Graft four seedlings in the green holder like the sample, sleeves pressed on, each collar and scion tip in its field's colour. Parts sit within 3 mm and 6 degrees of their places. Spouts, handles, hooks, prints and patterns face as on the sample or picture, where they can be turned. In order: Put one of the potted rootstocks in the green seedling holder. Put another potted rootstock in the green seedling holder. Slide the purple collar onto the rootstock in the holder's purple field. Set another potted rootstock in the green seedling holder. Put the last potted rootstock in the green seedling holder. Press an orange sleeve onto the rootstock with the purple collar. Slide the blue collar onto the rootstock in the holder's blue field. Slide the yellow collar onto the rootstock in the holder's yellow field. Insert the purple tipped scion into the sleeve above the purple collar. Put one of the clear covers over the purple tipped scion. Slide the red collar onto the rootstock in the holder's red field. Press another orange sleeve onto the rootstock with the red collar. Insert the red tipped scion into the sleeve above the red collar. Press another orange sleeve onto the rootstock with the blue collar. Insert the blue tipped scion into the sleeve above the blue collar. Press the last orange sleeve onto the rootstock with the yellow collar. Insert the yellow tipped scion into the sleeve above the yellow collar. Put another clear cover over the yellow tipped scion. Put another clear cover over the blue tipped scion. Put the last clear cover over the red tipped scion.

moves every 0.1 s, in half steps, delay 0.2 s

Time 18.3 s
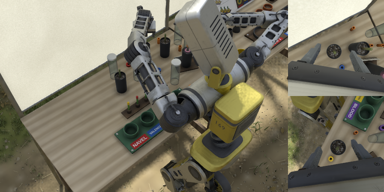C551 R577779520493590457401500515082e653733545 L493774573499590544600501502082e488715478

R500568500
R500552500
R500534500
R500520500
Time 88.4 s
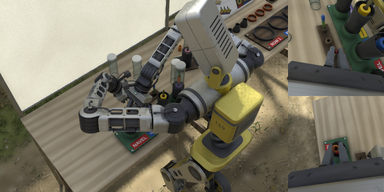C551 R477775446457582463434500575020e544705518 L486798487567573513519500402010e447734412

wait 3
R500498500
R498486500
R500472502
R503458505500502500500
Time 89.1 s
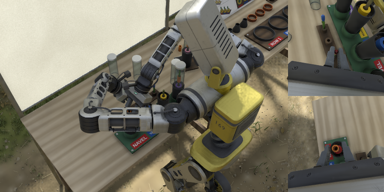C551 R477775446457582463434500575032e545705518 L486798487567573513519500402010e447734412

R510448512500504498500
R525446532502508498500e537460520
R540452553502510498500e553456535
R549464573503510496500e563464551 L500496500
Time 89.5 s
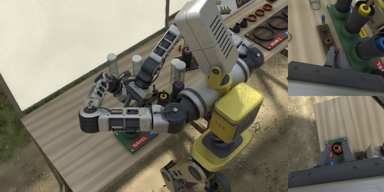C551 R478765448457583464436500577032e549699521 L486798487567573513519500402010e447734412

R553474586501510496500e569478562 L500488500
R552484594503512496500 L500474502
R549492597503512496500 L502466500
R542500600503510496500 L500460498
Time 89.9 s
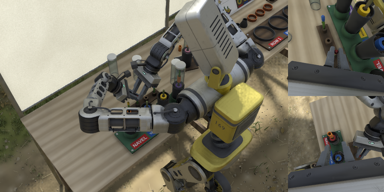C551 R489758464455584469442500582032e564693533 L486797487567573513519500402010e447733412

R538506603503508494500 L499458494
R534510605503508494500 L496452485e504476478
R530514604503510496500 L496446477
R526520603503510496500 L497440471
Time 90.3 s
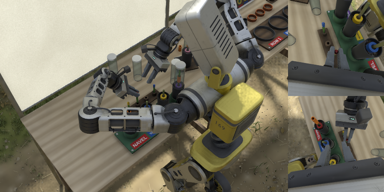C551 R498758486456586474449500586032e579697546 L486788486567573513519500402010e448729408

R522522603503510496503 L496440465
R519526604503510496500 L494440461
R517528604503510496500e549528524 L493442458
R517530604501510496500e541528519 L493444456
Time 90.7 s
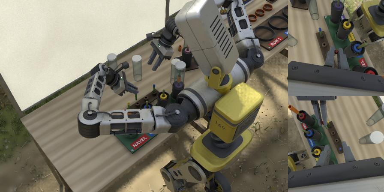C551 R503762508456587478455500589035e592704554 L485775480567573513519500402010e449726399

R516530602501510496500 L493446454
R514536602503510496500 L494448452
R514538602503510496500 L492448450
R516540602503512496500 L490452448
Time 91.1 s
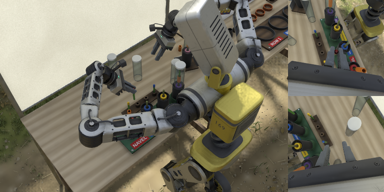C551 R507768531457588482462500592035e601711558 L483763470567573513519500402010e452725390

R518540600502512498500 L491456446
R520542599500512498500 L491466446
R525544595500512498500 L493476446
R532546592502514498500e519524505 L493488454
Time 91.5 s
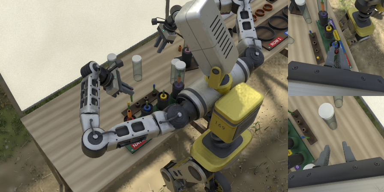C551 R510777553457589486469500595035e605718560 L481753459567573513519500402010e456728380

R540548590502514498500e524522504 L494496463
R549548583500516500500e530524503 L494500473
R558550576500516500500 L497502481
R569552564500516500500 L500502490
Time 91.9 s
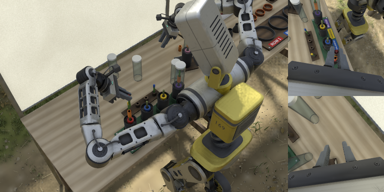C551 R518787572457590491479500598035e611724561 L480750449567573513519500402010e459731374

R574550555502518500500
R572546540502516498500
R565540527500514498500
R550530516500510500500
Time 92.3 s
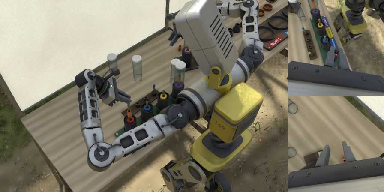C551 R532798586456590497492500600035e622729560 L480751447567573513519500402010e460731373

R533520509500506500500
R516510503
hold
hold
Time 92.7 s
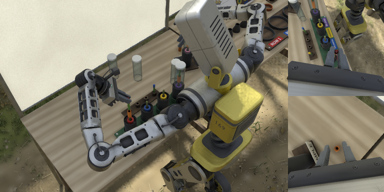C551 R542804589457590499498500600035e627731559 L480751447567573513519500402010e460731373

hold
hold
hold
L502500500
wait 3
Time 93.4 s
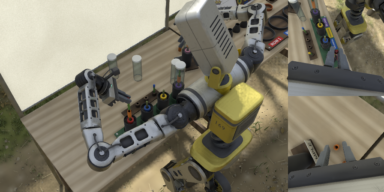C551 R542804589457590499498500600035e627731559 L480751447567573513519500402010e460731373

R500516500 L498506500499500504500
R498532500 L498514500497500506500
R498538500 L498516500
R500532498 L500518500500500502500
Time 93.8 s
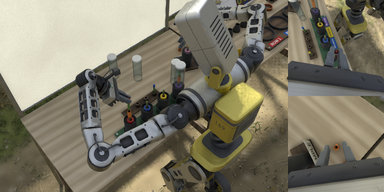C551 R542807589457590499498500600035e626732559 L480752447566575512519500402010e460731373

R500522500 L500522500
R500514500500502500465 L500526500
R500506500 L498524500
L498522500
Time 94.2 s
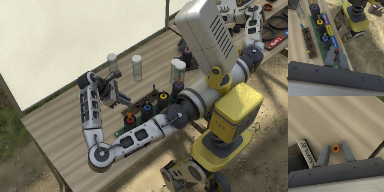C551 R542812589457590499498500600030e625734560 L480756448565575512519500402010e460732373

L500514500
L500508500
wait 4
R500486500 L500504500498500502516
R500470500500498500500e502480498 L500500500
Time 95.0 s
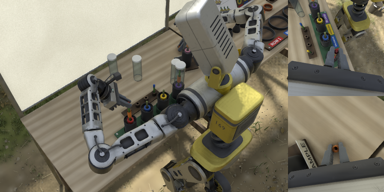C551 R542812588457590499498500600016e625734560 L479758448565575513519500402010e460733372

R498442500500492500500e507476497 L500496500500500500500
R496422497500488500500e513476494 L500494500
R494404497500484500500e509476495 L500486500
R491394492500480500500e503472496 L502476500
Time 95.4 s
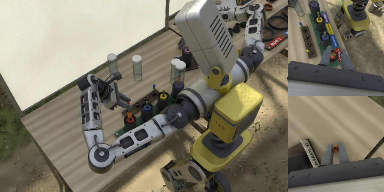C551 R542804588457590498495500600016e627730559 L479758448565575512519499402026e460733372

R488390488500478500500e494464497 L504474503
R483392481500478500500 L511478510
R477398468500480500500 L524488526
R474406451500482500500 L542498543
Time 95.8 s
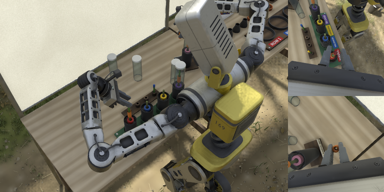C551 R540781586457590492480500598016e627723558 L480754448565575512519499402026e460731374

R471418432498484500500 L557508560e479470543
R471432418498488500500 L565516573500502500500e474462559
R472446408500492500500 L564528581500504500500e472462574
R478460401500494500500 L559538583502504502503e476464587
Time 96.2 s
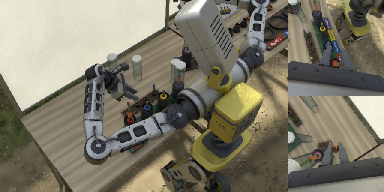C551 R533760572459590486467500594016e624716557 L492754461565575511518499402026e455725383

R478468397 L547548583501506504500
R481474394498498500500 L535560583501506504500
R481478392e485468491 L521570580501508506500
R481482392500498502500e481464491 L512578577501508508500
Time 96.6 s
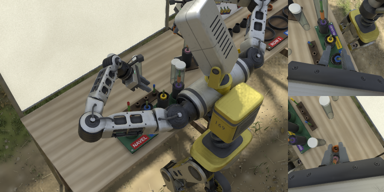C551 R529753553460590485465500594016e623711556 L501762476564577508514499401029e450719404

R484486390e475464490 L504582576501510508500
R484488390 L500584575501510508500
R481494392498500500500 L503576569501508508500
R477496391 L510560562501506508500
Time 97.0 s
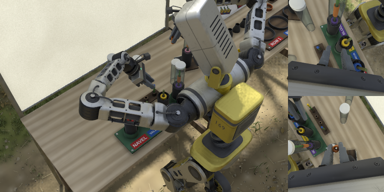C551 R526750529459590485464499593016e617703554 L504779492560580504507499400029e449722425

R475500391 L511542546501504506500
R471504392e429446466 L509526530
R464510395 L504512515
R458518400
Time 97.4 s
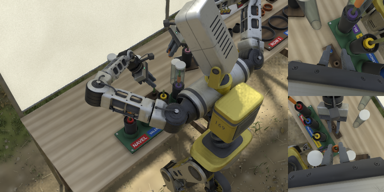C551 R521749506460590485464500593016e603693549 L506790504557582501502499400029e452726438

R450528407 L498500502500502500500
R444536412
R438544419 L500500500
R439550425e406492432
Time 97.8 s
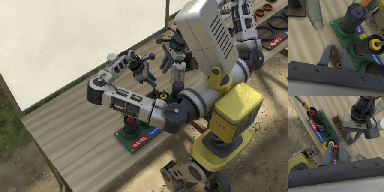C551 R511754484460590485464500593016e583685537 L506791505557582501502500400029e452726439

R444550432
R453544442
R466532458
R478520474
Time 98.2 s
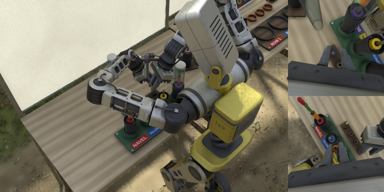C551 R499764468460590484464500593016e564685524 L506791505557582500502500400029e452726439

R490508488
R496502497
hold
hold
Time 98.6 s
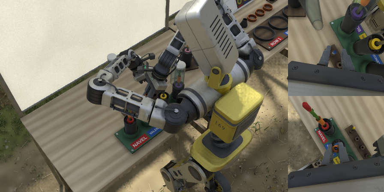C551 R495768463459590484464500593016e560686520 L506791505557582501502500400029e452726439

R500506500 L500514500
R500512500 L502526500
R500516500 L502530500
R500518500 L500528500
R500520500 L500520500e501502504
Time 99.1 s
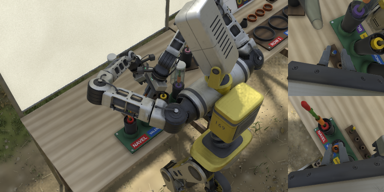C551 R495770463459590484464500593016e560686519 L507795505557582500502499400029e452728440

R500522500 L500512500500500500480
R500518500
R500514502
R500512502 L500502500
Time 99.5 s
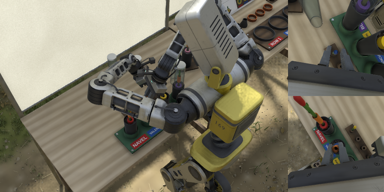C551 R495774463459590484464500593016e558687518 L507798505557582501502500400010e452729441

R500514500
R500518500
R502522500 L498502500
R502524500
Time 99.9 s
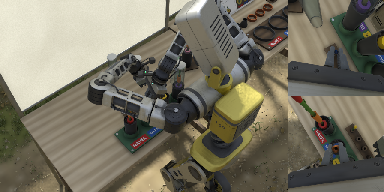C551 R495775463458590484464500593016e558687518 L507798505557582501502500400010e452729441

hold
R500522502
hold
R500520502
R500512502
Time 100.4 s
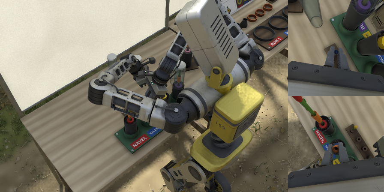C551 R495775463458589484464500593016e558687518 L507798505557582501502500400010e452729441

R500502502
R500500500
R500500500500500498516
hold
